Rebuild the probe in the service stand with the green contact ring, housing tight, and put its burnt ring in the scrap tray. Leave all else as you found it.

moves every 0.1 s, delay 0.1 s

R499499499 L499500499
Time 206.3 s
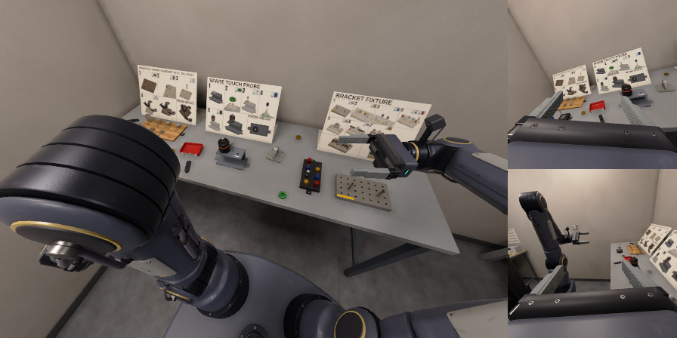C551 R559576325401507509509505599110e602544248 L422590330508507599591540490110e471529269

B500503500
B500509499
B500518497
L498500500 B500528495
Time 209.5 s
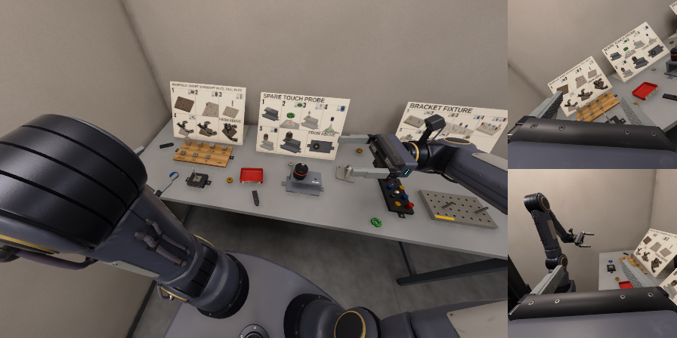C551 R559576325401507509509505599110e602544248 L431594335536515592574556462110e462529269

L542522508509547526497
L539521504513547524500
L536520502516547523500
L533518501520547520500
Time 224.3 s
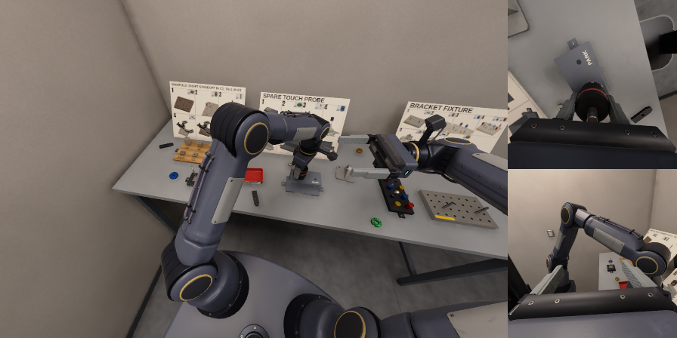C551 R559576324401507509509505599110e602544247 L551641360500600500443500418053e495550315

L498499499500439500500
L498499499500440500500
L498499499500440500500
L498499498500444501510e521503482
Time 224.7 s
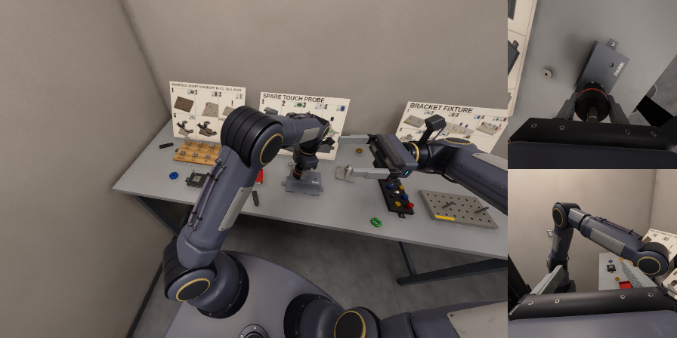C551 R559576324401507509509505599110e602544247 L551641360501600500530500404053e500550309

L498499499500464501500
hold
hold
hold
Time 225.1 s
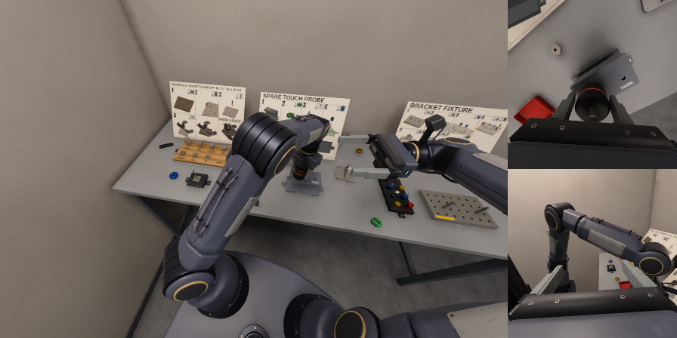C551 R559576324401507509509505599110e602544247 L551641360500600500567500426063e506550304

hold
L499500499500525500500
L499500499500550500500
L499499500500560500500
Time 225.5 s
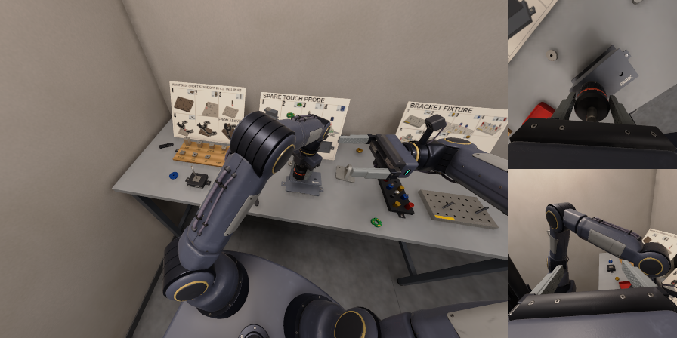C551 R559576324401507509509505599110e602544247 L551641360500600500546500411063e505550305

L499499500500559500500
L499499499500560499500
L499499499499561500500
L499499499500560500500
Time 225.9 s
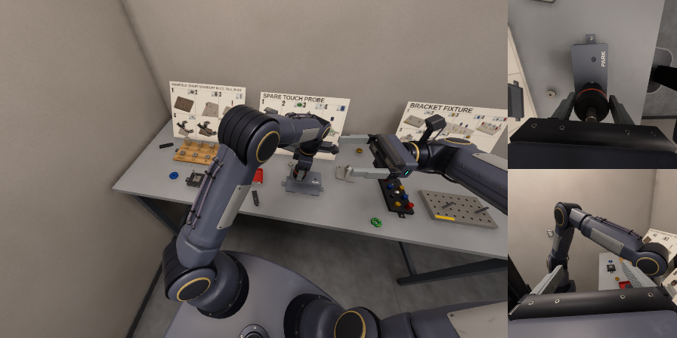C551 R559576324401507509509505599110e602544247 L551641360500600500460500408063e499550310

L499499499500560500500
L499499499500561500500
L499500500499561500500
L499500500499561500500
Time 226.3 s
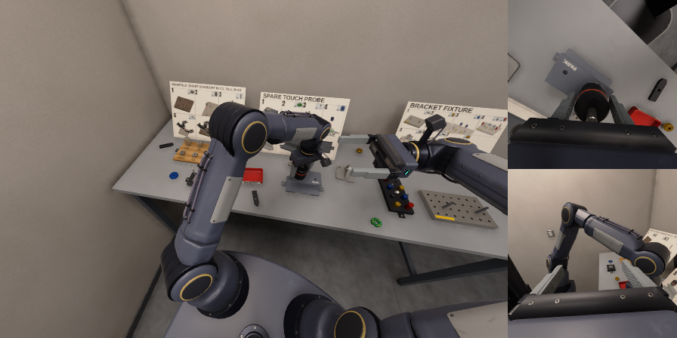C551 R559576324401507509509505599110e602544247 L551641360500600500403500474063e494550315

L499500499500561500500
L499499499500559500500
L499499499500560500500
L499499500500560500500
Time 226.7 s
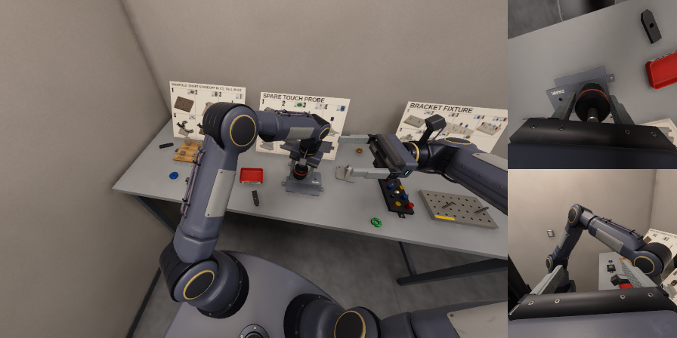C551 R559576324401507509509505599110e602544247 L551641360500600500420500560063e489553321

L499500499500559500500
L499500499500560500500
L499500499500560500500
L499499499500560501500
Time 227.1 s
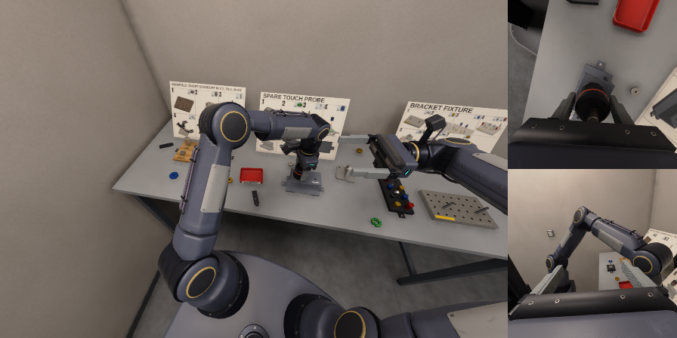C551 R559576324401507509509505599110e602544247 L551641360500600500497500600063e485555325

L499499499500560500500
L500499499500561500500
L499500500500561500500
L499500500500560500500
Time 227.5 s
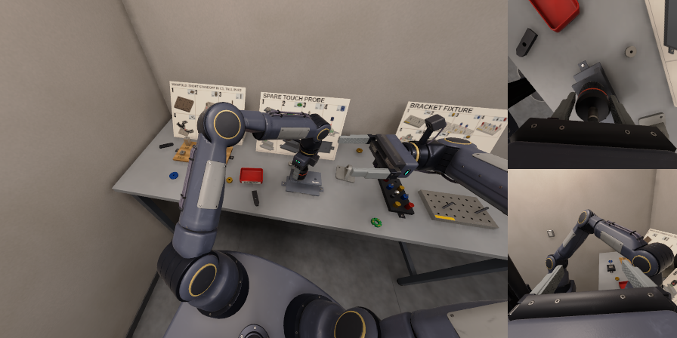C551 R559576324401507509509505599110e602544247 L551641360500600500577500564063e482559330

L499499499500560500500
L499499499500561500500e493512512
L499499499500560500500
L499500499500560500500
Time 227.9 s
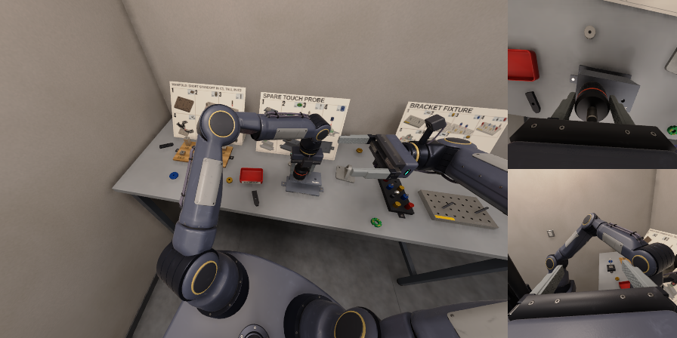C551 R559576324401507509509505599110e602544247 L551641360500600500600500492063e479563334

L499500499500555500479
L499499500500535500500
L500499499500514500500
hold
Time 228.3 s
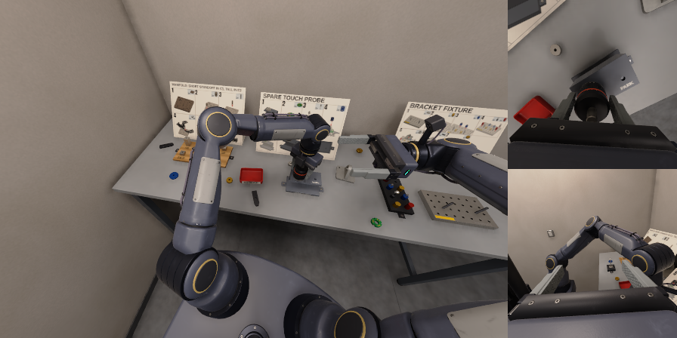C551 R559576324401507509509505599110e602544247 L551641360500600500566500425062e477567337

hold
hold
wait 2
R503501500504500496497 L499499499500475500500
R507503501509500491491 L499499499500449500500
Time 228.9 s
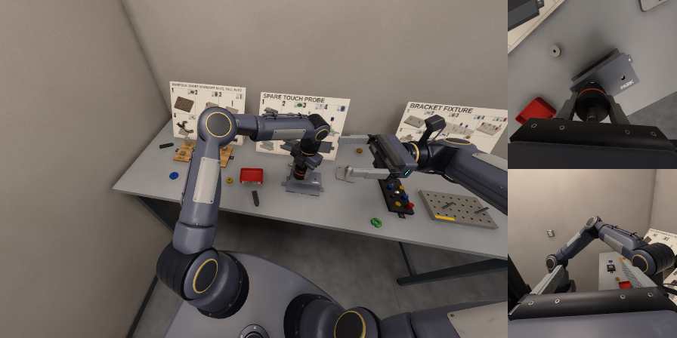C551 R559576324401507509509505599110e602544247 L551641360500600500567500426052e477567337

R512506503513500486500 L499499499500439500500
R513508504515500483485 L500499499501440500500e506493493
R514510504515499482500 L500499499501440500500
R515511503515497482494 L499498499500439500500
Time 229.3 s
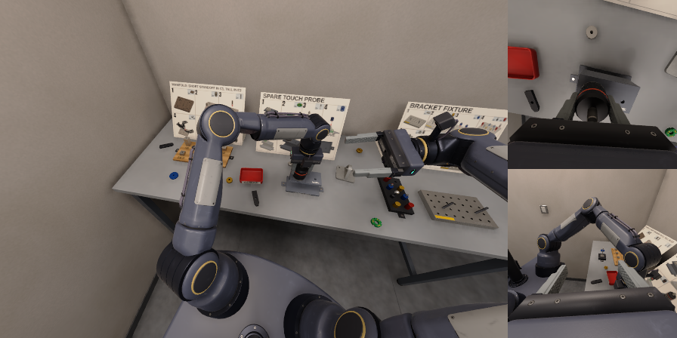C551 R564579326404526512508483598095e601543246 L551641360500600500600500507052e479563334

R516512503515496482500 L499498499500440500500
R516513504515496482495 L499498499501439500500
R515513504515496482500 L499498499501440500500
R516514504515495481494 L499498499501440500500
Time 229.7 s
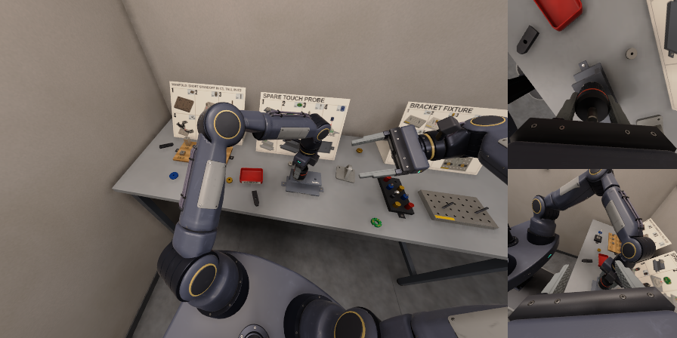C551 R572585328413547515495462592084e600542245 L551641360500600500557501582052e482559330

R516515504514494481500 L499498498501439500500
R516515504513493481494 L499497498501439500500
R517515504513492481500 L499497498501439500500
R517515503512492481495 L499497498501440500500
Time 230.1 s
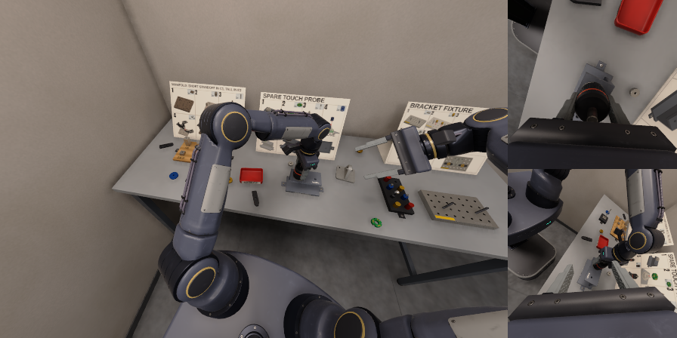C551 R578591330426564519477449583072e599541244 L551641360500600499482501598052e486555325

R517516503511492480500 L499497498501439500500
R517517503511491480494 L499497498501439500500
R517517504510490480500 L499496498501439500500
R517517504509490480494 L499496498501439500500
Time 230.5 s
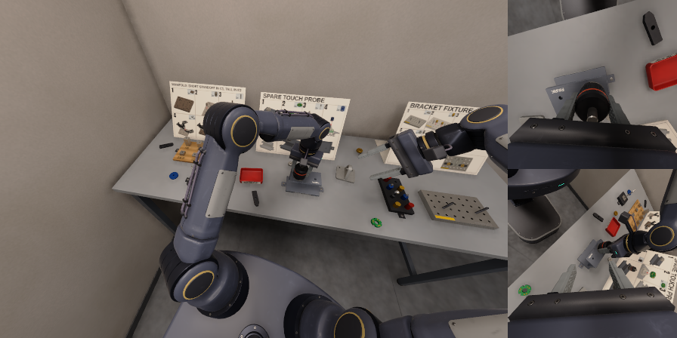C551 R587599332446581523448446567061e597541243 L551641360500600500407500538052e490552320

R517517504509489480500 L499496498500439500500
R517517503508489480494 L499496498500440500500
R518518503507489479500 L499496498500439500500e511498490
R517518504506489480495 L499496498500440500500e510499490
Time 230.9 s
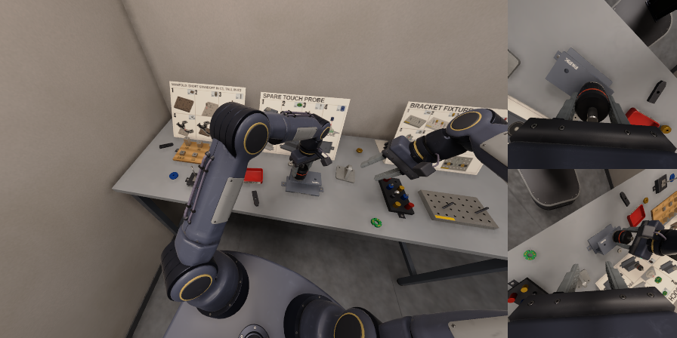C551 R595607334468591527424458550049e596540243 L551641360500600500413500450052e495550314

R517518504505488480500 L499496498500440500500
R517518503505488480494 L499496498500440500500
R517518503504489480500 L499496498501441500500
R517517503503489480500 L499496498501440500500
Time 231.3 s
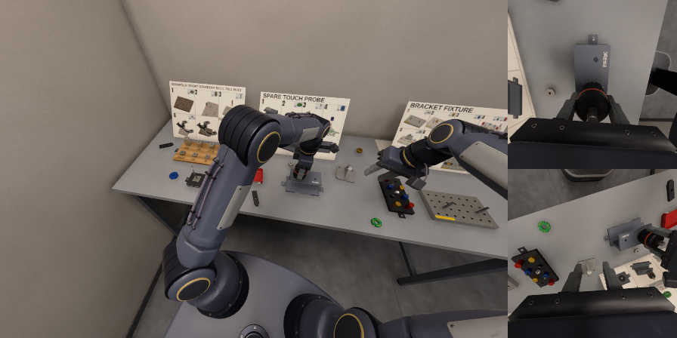C551 R603615336490595530407480532038e595539243 L551641360500600500486500401052e499549309

R513514503502491484500 L499496498500440500500
R508508501501494489500 L499496498500444500500e519503484
R503504500 L499496498501464500500e516503486
R500500499500500498497 L499496498501488500500
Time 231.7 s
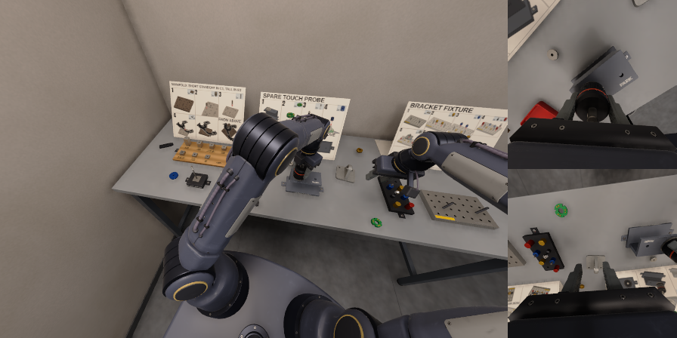C551 R608620337506594532402499520038e595539244 L551640360500600500563500423052e506550303

hold
L499499499499500500500
hold
hold
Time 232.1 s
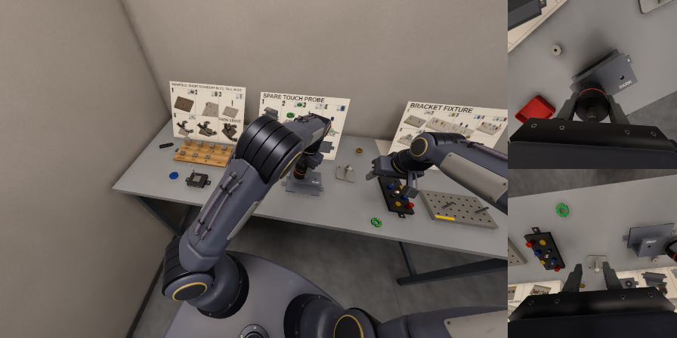C551 R608620338507594532402500521035e595539245 L551640360500600500567500426052e508550301

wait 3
L499500499500500500500
hold
R498498499
hold
R499499499
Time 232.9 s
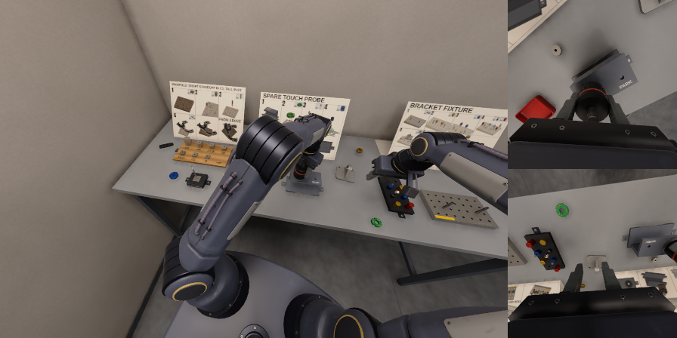C551 R608620338507594532402500521035e595539245 L551640360500600500567500426052e508550301

hold
L499497499
L499488499e502499496
R497499499 L499476500e502497491
R489500503501498500500 L498467500e498494492
R478500507501497500500 L495465501
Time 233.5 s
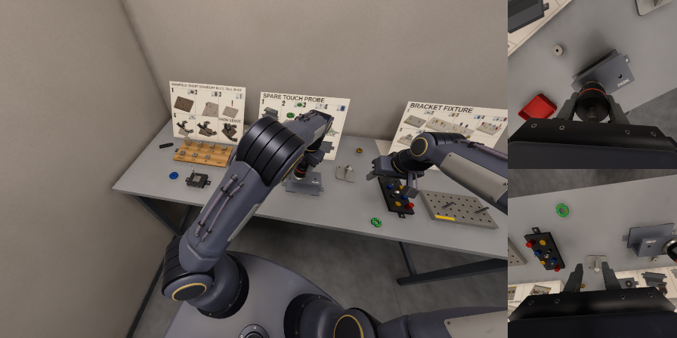C551 R608620337507595532402500521035e595539245 L551635360500600500567500426052e508549299

R466501512500496500500 L484473508502501500500
R458503516500495500500 L472484515503501500500
R453503518500494500500 L459493521505502501500
R451503519500494500500 L452497525506502501500
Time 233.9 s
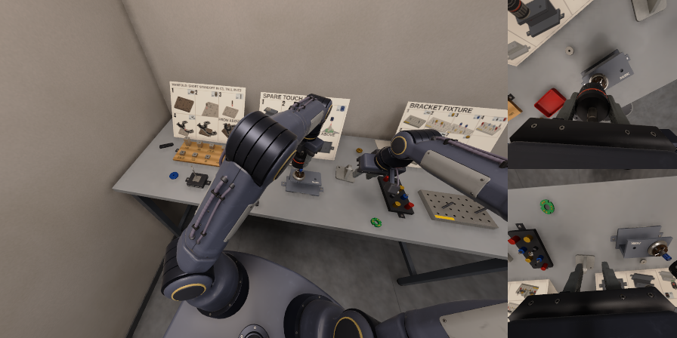C551 R595621343505594533401500515035e593540249 L545624363500600502566502425052e503546298

R452502518501494500500 L450498526506503500500
R451503518501494500500 L449498527506503500500
R451503519501494500500 L449499526506502501500
R453503518500494500500e490508528 L451499526506502501500
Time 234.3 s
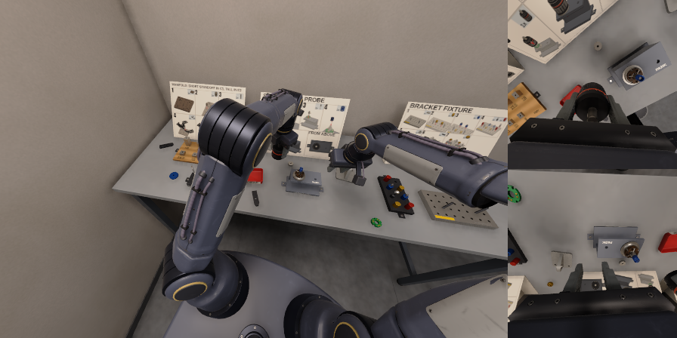C551 R575623351502594534400500506035e590541259 L524623375500599511563509423052e493541300

R455503517500494500500e490508527 L452498526506503500500
R458503516501495500500 L450498526507503500500
R469505511501496500500 L451498525507502501500
R481509506 L451499525506502501500
